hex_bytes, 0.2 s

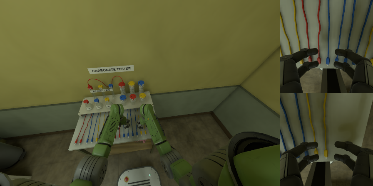R 46 781 349, 0 100 1, 99 0 12, 38, tips 18 -27 130, 18 27 130, -18 27 130, -18 -27 130. L -150 767 336, -1 100 1, 99 0 14, 38, tips 18 27 131, 18 -27 131, -18 -27 130, -18 27 130. Base. Camera 826, 0 73 69, 100 0 0

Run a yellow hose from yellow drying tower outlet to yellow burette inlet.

80C7F3813800800800B2380080080080080080080080080080080080080A810807800800800B21800800800800800800800800800800800800800800800
